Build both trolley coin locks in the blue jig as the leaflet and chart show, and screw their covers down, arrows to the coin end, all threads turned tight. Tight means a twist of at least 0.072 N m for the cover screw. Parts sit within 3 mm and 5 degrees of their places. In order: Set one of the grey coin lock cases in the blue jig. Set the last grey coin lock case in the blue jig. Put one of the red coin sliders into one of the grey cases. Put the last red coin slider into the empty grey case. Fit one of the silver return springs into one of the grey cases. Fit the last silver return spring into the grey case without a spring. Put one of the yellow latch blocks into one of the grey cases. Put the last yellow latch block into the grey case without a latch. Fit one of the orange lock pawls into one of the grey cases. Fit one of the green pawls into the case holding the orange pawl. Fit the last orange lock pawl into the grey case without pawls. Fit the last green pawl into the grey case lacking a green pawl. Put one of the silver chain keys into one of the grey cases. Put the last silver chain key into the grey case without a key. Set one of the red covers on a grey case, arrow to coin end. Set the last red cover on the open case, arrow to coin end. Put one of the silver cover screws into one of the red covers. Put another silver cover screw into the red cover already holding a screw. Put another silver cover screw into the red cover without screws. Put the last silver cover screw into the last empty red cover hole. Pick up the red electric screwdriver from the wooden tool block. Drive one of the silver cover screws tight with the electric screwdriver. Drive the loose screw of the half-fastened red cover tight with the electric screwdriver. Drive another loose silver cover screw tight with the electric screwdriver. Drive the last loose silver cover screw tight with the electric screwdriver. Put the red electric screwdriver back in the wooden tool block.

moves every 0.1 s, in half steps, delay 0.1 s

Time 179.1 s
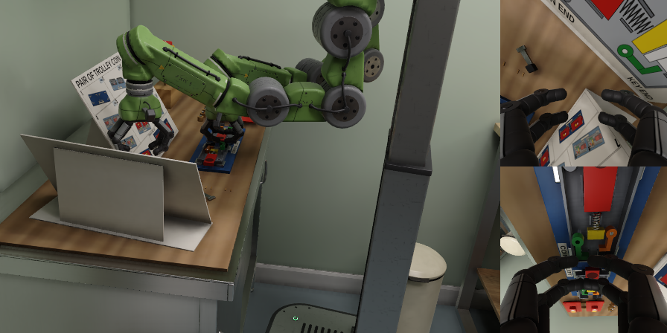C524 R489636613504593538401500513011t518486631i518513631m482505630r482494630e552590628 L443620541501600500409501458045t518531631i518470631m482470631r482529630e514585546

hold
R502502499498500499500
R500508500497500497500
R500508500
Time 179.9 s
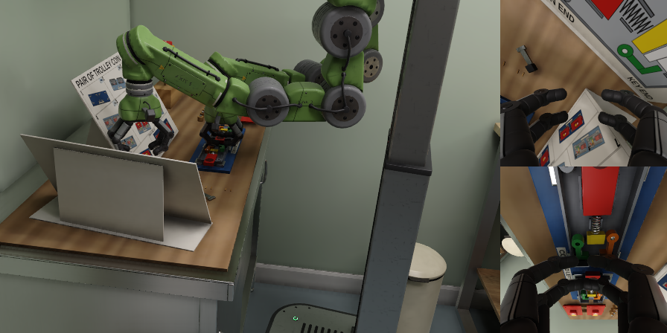C524 R488638613506593536401501513011t518486631i518513631m482505630r482494630e551592628 L443620541501600500409501458045t518531631i518470631m482470631r482529630e514585546

hold
hold
R502500501t500505498i500492496m500494497r500506497
Rt500502499i500497499m500498499r500502499
Rt500499500i500501500m500501500r500499500
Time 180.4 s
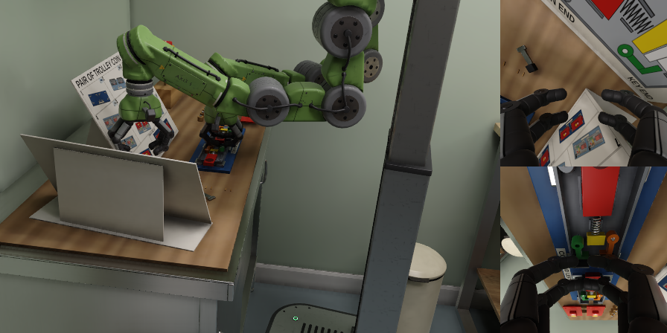C524 R488639613506593536401501513011t518486631i518513631m482505630r482493630e551592628 L443620541501600500409501458045t518531631i518470631m482470631r482529630e514585546

Rt500498500
Rt500497500i500503500m500502500r500498500
Rt500496500i500503500m500502499r500498499
Rt500493501i500506500m500507500r500493500
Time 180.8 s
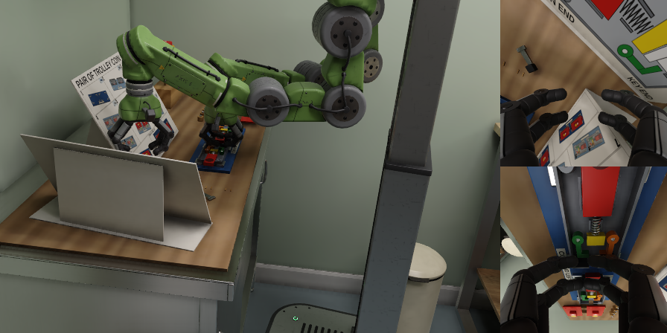C524 R488639613506593536401501513014t518485631i518515631m482507631r482492630e551592628 L443620541501600500409501458045t518531631i518470631m482470631r482529630e514585546

Rt500493501m500511500r500491500
Rt500494501i500502500
Rr500495500
hold
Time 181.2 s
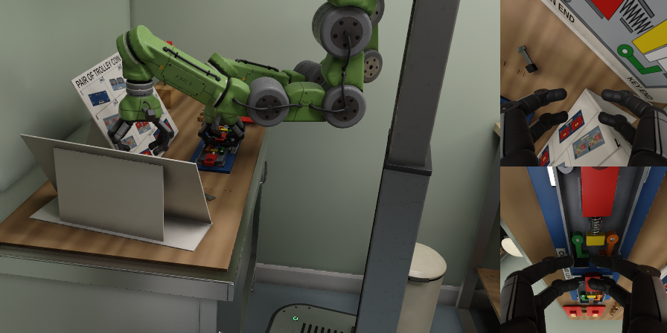C524 R488639613506593536401501513024t518479630i518519631m482516630r482484630e551592628 L443620541501600500409501458045t518531631i518470631m482470631r482529630e514585546

hold
hold
R502494501
R502484501t500500501
R502472501t500502500
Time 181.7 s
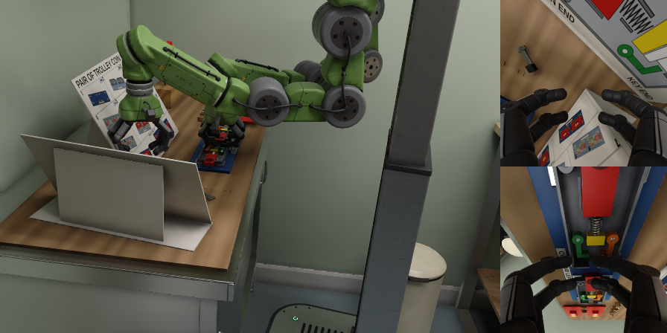C524 R488638613506593536401501513026t518477631i518518631m482518631r482482630e551591628 L443620541501600500409501458045t518531631i518470631m482470631r482529630e514585546

R502464501t500504499
R502460501
R502464501
R502476501t500501500
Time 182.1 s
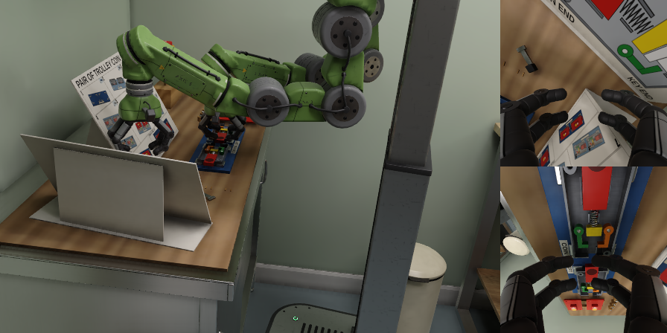C524 R488631613506593536401501513022t518480630i518518631m482518631r482482630e551584628 L443620541501600500409501458045t518531631i518470631m482470631r482529630e514585546

Rt500501500
hold
hold
R500500487498498499500t500497500i500504499m500504500r500496500 L497486488499498502500
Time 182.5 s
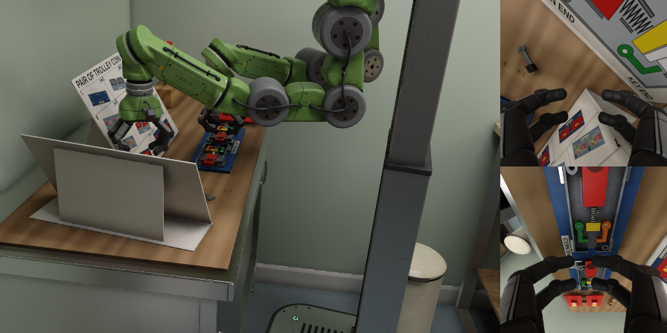C524 R488629613506593536401501513021t518481630i518518631m482518631r482482630e551583628 L443620541501600500409501458045t518531631i518470631m482470631r482529630e514585546

R497500470495494497500 L490472474499498504500
R495498447492488494500i500503500 L482454455498500507500
R492496429487480491500 L476442440498500507500
R490496411480470487500 L470432428496500507500
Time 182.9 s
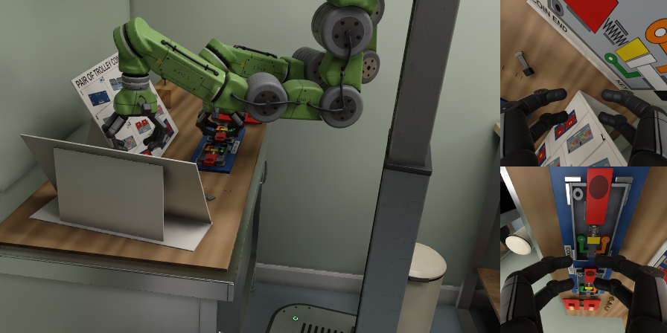C524 R487629603507594532400506505027t518478631i518522631m482522631r482478630e547581623 L439612533497600499409497458045t518531631i518470631m482470631r482529630e511580543

R488494397473460485500 L467428422495500510500
R488494389469454486500 L465426418495500512500e469446465
R487492385465450487500 L465428417495500510500
R487492385463448488500 L464432415497500509500
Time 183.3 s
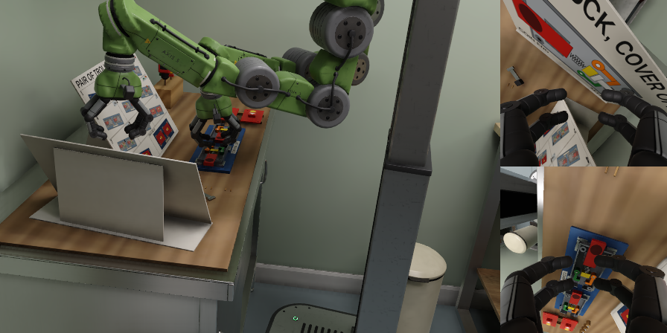C524 R484629580510598516405515473028t518478630i518522631m482522631r482478630e540581615 L431598516491599496410490458045t518531631i518470631m482470631r482529630e505569536

R487494385462446491500 L464436415496500507500e460446458
R485504388463448494500 L465440418
R485514392466452498500 L470446426
R487522406470460498500 L476456440499500502500
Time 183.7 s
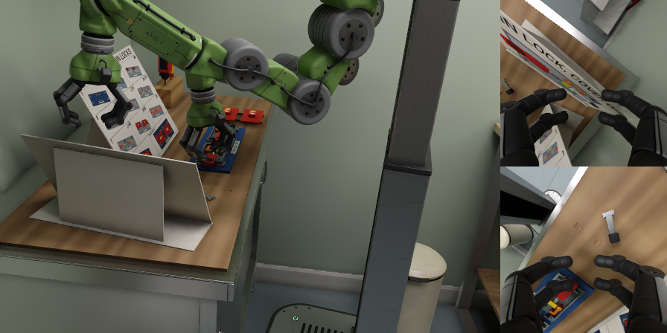C524 R481629559514599499419511442028t518478630i518522631m482522631r482478630e533583608 L424588500488599495410487458045t518531631i518470631m482470631r482529630e499560529

R490530426475470501500 L484470459
R495528449482480501500 L494482481
R499522467486488502500
R500512485492494502500
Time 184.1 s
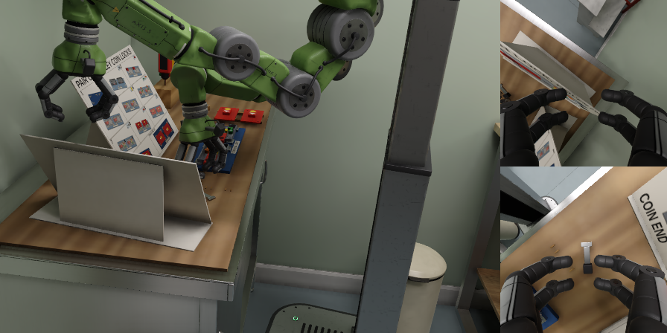C524 R479635544516598487433502426028t518478630i518522631m482522631r482478630e528586601 L421583492487599495410487458045t518531631i518470631m482470631r482529630e494553524

hold
R502500501
hold
R502502501
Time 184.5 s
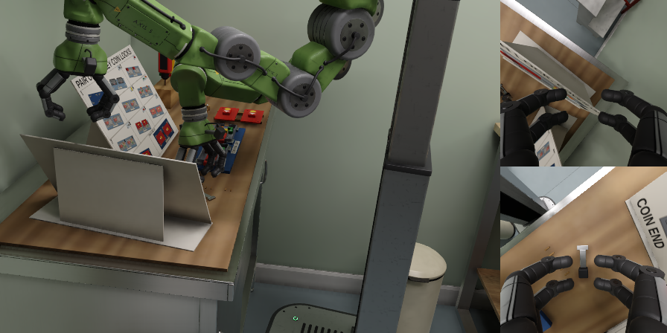C524 R479636543516598486434500425028t518478630i518522631m482522631r482478630e528586601 L421583493487599495410486458045t518531631i518470631m482470631r482529630e494553524

R502512501 L502498501
R503524503500498500500
R506532505
R504534505
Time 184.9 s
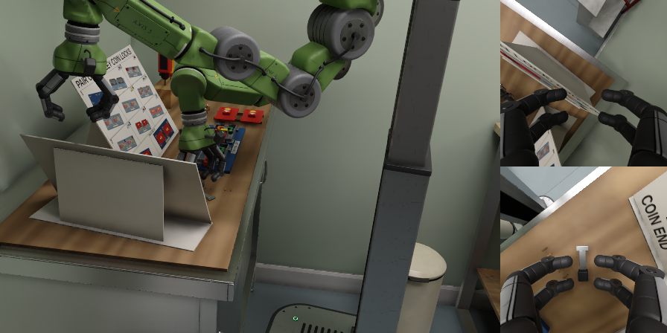C524 R479640543516598487434501425028t518478630i518522631m482522631r482478630e529588601 L421583493487599495410486458045t518531631i518470631m482470631r482529630e494553524

R503526503
R502518501
R502508501499500502500
hold
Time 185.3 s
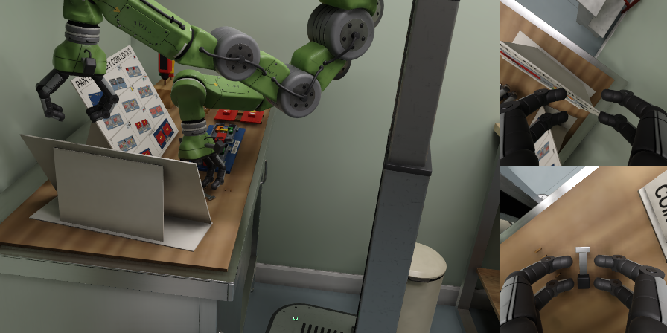C524 R479645543516598486434500425028t518478630i518522631m482522631r482478630e529590602 L421583493487599495410486458045t518531631i518470631m482470631r482529630e494553524

hold
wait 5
R505498503t500507500i500494500m500494500r500505500
R505496503499498498500i500489500m500489500r500511500
Ri500493500
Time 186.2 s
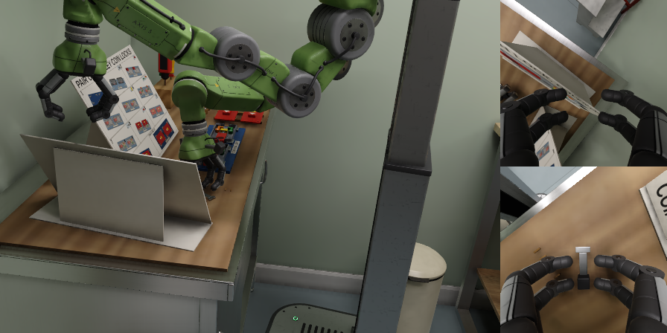C524 R479645544515598486434500424022t518482631i518520631m482520631r482480630e529590602 L421583493487599495410486458045t518531631i518470631m482470631r482529630e494553524

Ri500495500m500495500r500505500
Rt500501500i500497499m500500499r500499499
Rt500502500i500497500r500499499
Rt500503500
Rt500500499i500499499m500497498r500503499
Rt500501498i500496497m500493497r500507497
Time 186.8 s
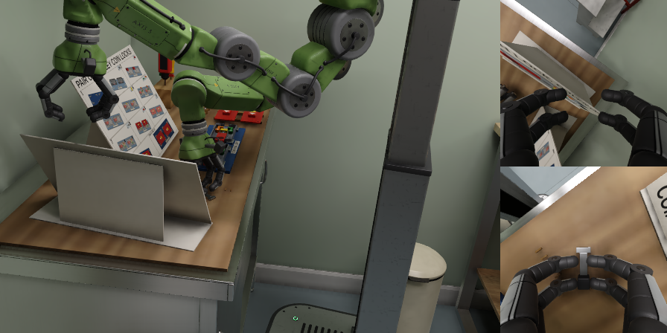C524 R479645544516598486435500424009t518487631i518511631m482516631r482483631e529590602 L421583493487599495410486458045t518531631i518470631m482470631r482529630e494553524

Rt500502498i500493496m500490496r500510496
Rt500503498m500491496r500509496
Rm500491496r500509496
R502488501
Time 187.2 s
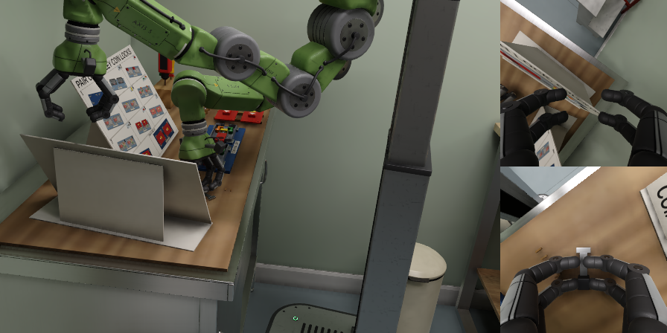C524 R479645544516598486435500424000t518489628i518505627m482514630r482485630e529590602 L421583493487599495410486458045t518531631i518470631m482470631r482529630e494553524

R503476503501502502500
R503460512501506502500
R507452523501510504500
R507454552502520506500
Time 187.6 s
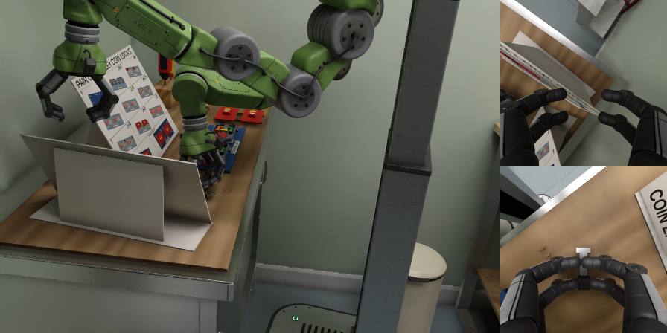C524 R479639545515598486433500426000t518490628i518505627m482514630r482485630e530590603 L421583493487599495410486458045t518531631i518470631m482470631r482529630e494553524

R512466584502530508500
R514482611503542510500
R516492623501550510500
R515500629501556512500
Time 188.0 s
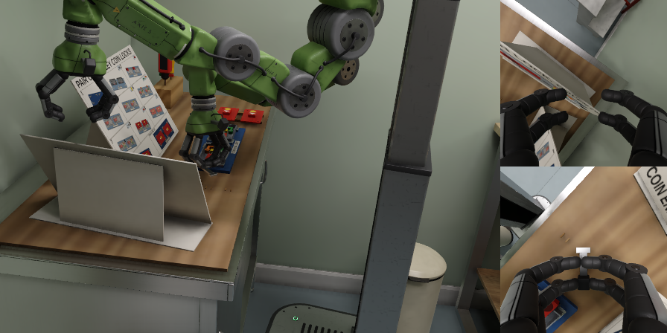C524 R481633562505599484418495443000t518490628i518505627m482514630r482485630e539599616 L421583493487599495410486458045t518531631i518470631m482470631r482529630e494553524

R515500627500558513500
R512500626497558511500
R512500626495554510500
R511502622493550511500
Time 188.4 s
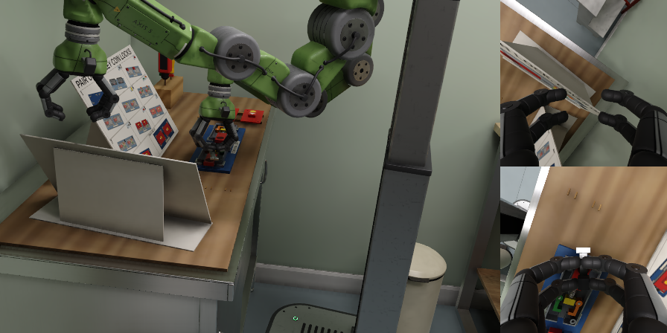C524 R483633587490598482403486480000t518490628i518505627m482514630r482485630e552609631 L421583493487599495410486458045t518531631i518470631m482470631r482529630e494553524

R513502613492544509500e554528549
R512506597495532506500e546518534
R510508576497524505500e537510525
R507516550499514502500e525510515
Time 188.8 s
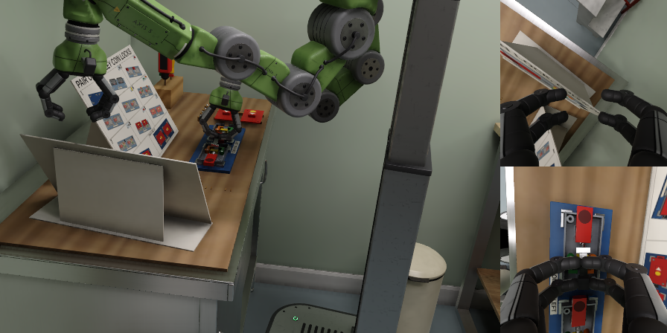C524 R484633607480596481402481506000t518490628i518505627m482514630r482485630e560613638 L421583493487599495410486458045t518531631i518470631m482470631r482529630e494553524

R504518528e517510508
R503514512500502500500e507506502
Re502502499
hold
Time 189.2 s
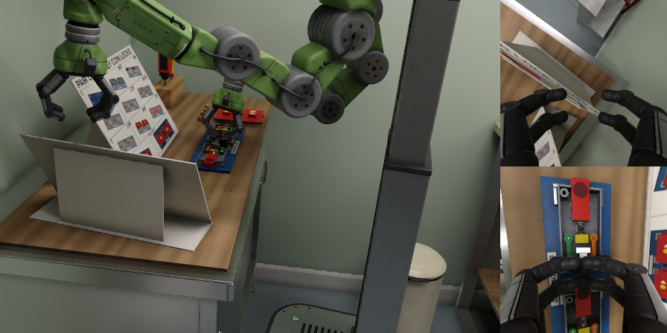C524 R485637614478596481403480512000t518490628i518505627m482514630r482485630e565614640 L421583493487599495410486458045t518531631i518470631m482470631r482529630e493553523

hold
R502498499497496503500
R502498499493494504500
R500504500493496504500
R502510501
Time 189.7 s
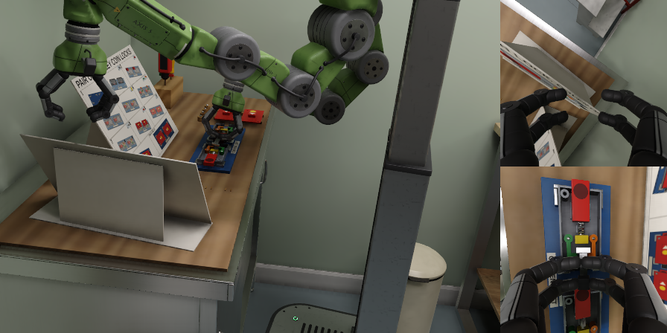C524 R484637613476595478403478511000t518490628i518505627m482514630r482485630e565616641 L421583493487599495410486458045t518531631i518470631m482470631r482529630e493553523

R506508500
R509504502499500496500
R504502501498500480500
R497504503496500466500
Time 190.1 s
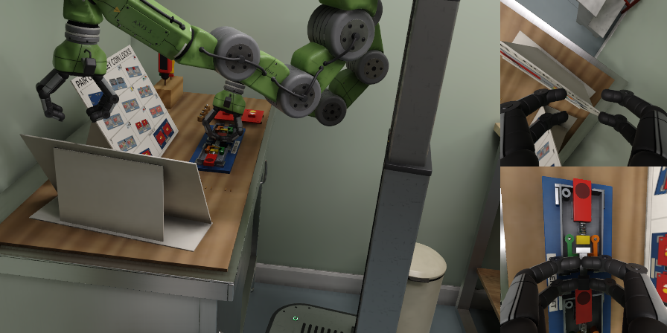C524 R485638613477594477403479511000t518490628i518505627m482514630r482485630e566616641 L421583493487599495410486458045t518531631i518470631m482470631r482529630e493553523

R494506502495500468500
R496508501497500482500
R501506502
R504506501499500498500
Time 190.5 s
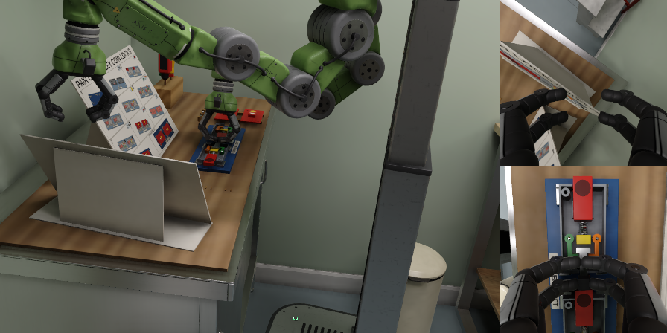C524 R484640613496597475401498511000t518490628i518505627m482514630r482485630e557611640 L421583493487599495410486458045t518531631i518470631m482470631r482529630e494554524

R504504499
R503502495
hold
hold
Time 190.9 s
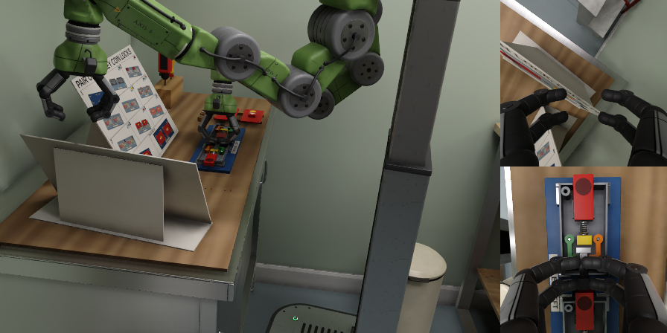C524 R484641613496597475401499511000t518490628i518505627m482514630r482485630e557611640 L421583493487599495410486458045t518531631i518470631m482470631r482529630e494553523

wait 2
Rr500508496
Rt500498501i500504501m500495497r500505497
Rt500493502i500510502m500501499r500499499
Rt500490502i500515503m500506500r500495500
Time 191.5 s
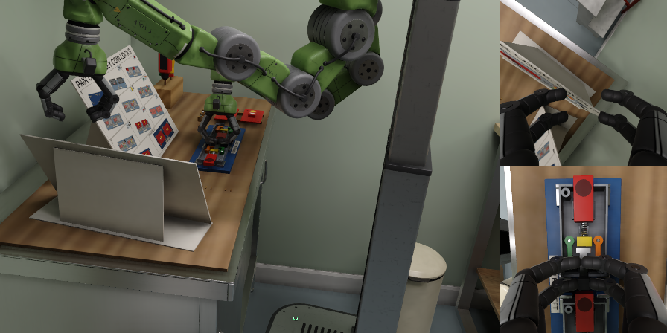C524 R484641613496597475401499511000t518490628i518505627m482514630r482485630e557611640 L421583493487599495410486458045t518531631i518470631m482470631r482529630e494553524

Rt500492502m500506500r500494500
Ri500508502m500506501
Rm500502501
hold
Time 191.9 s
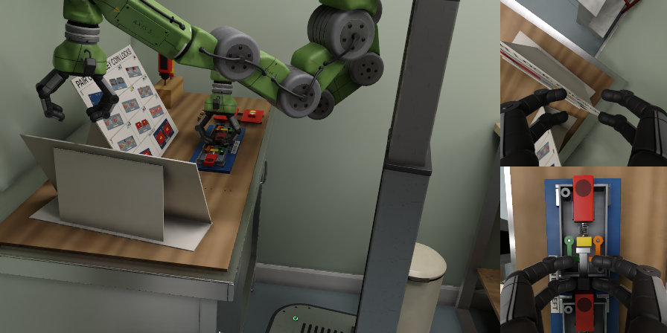C524 R484641613496597475401499511024t518480630i518520630m482521631r482479630e557611640 L421583493487599495410486458045t518531631i518470631m482470631r482529630e494553523

Rm500499500r500500501
R502492501r500501500
R502484501
R502472501
R502466501
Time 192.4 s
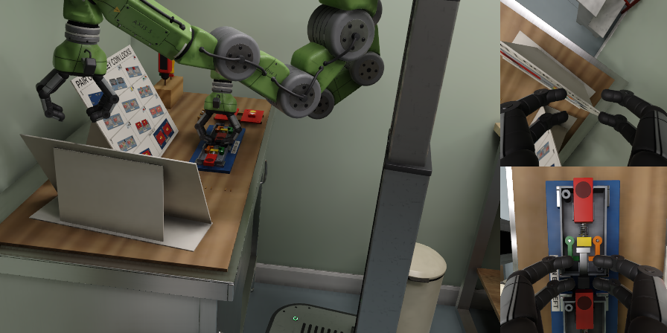C524 R484639613496597475401499511025t518480631i518520631m482520631r482479630e556610640 L421583493487599495410486458045t518531631i518470631m482470631r482529630e493553523

R502462501
R502464501
R502476501
hold
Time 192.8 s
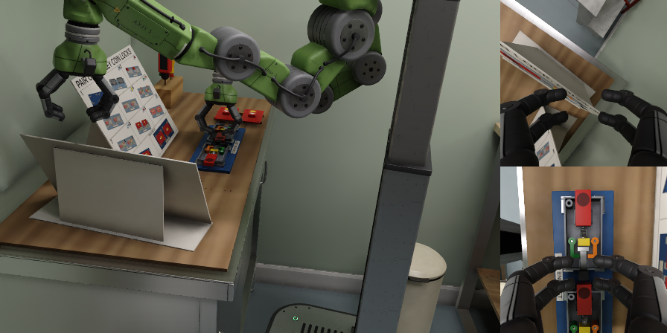C524 R484632613496597475401499511025t518480631i518520631m482520631r482480630e555605640 L421583493487599495410486458045t518531631i518470631m482470631r482529630e493553523

hold
hold
hold
R498498507502488506500t500498500i500502500m500502500r500498500
R494498514503472510500
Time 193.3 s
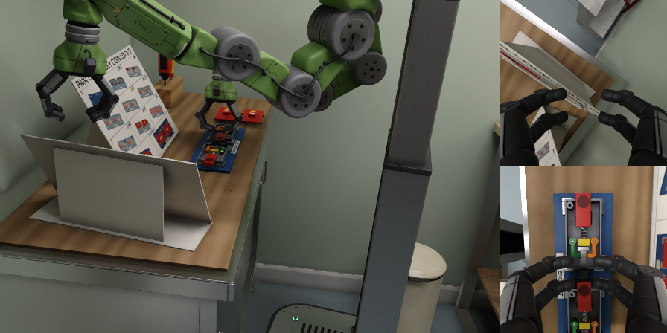C524 R484631613496597475400498508025t518479631i518521631m482520631r482479630e555605640 L421583493487599495410486458045t518531631i518470631m482470631r482529630e493553523

R486498523505454515500
R482498530506440519500
R480498537509430522500
R479498542509424522500
